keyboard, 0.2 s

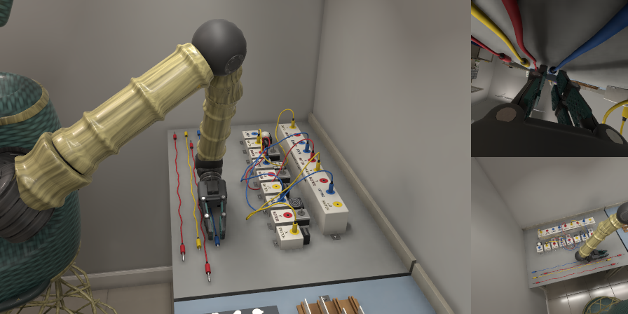R -47 778 932, 13 38 -91, 99 0 14, 20. Base. Camera 810, 0 51 86, 100 -1 0

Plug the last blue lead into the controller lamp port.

> f5 i1 x20
